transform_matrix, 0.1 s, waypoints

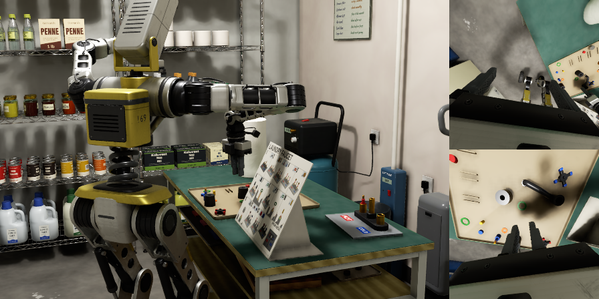R 373 -194 124, 5 -2 -100, -40 -92 0, 22. L 511 264 410, 0 0 -100, 2 -100 0, 110. Base. Camera -1358 -988 581, 88 43 -19, 44 -90 -2
right matrix: 0.917 -0.397 0.047 0.373 -0.397 -0.918 -0.022 -0.194 0.052 0.002 -0.999 0.124; gripper: 0.022
left matrix: 1.000 0.024 0.001 0.511 0.024 -1.000 0.001 0.264 0.001 -0.001 -1.000 0.410; gripper: 0.110
base: 0.000 0.000 0.000

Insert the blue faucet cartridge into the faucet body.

right matrix: 0.906 -0.422 0.040 0.375 -0.422 -0.906 -0.021 -0.144 0.045 0.002 -0.999 0.116
left matrix: 1.000 0.022 0.000 0.511 0.022 -1.000 0.000 0.263 0.000 0.000 -1.000 0.410
